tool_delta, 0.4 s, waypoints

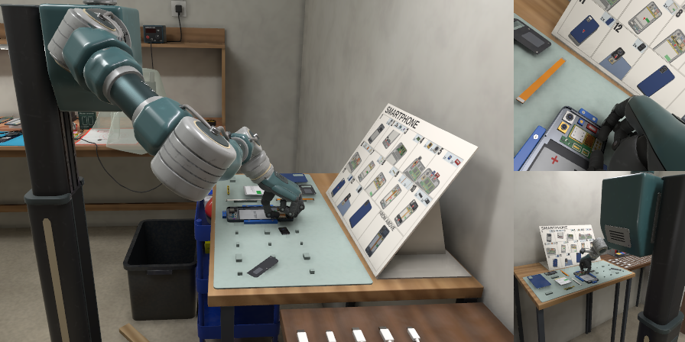R 75 451 918, 0 100 5, 100 -1 8, 6, tips 18 32 106, 18 60 108, 7 44 65, -10 41 58, -22 41 52. Base. Camera 1306, 1 33 94, 100 -2 0

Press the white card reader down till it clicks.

R500500500500500500505t500498500i500504500m500499506r500498502l500499503 B500500500
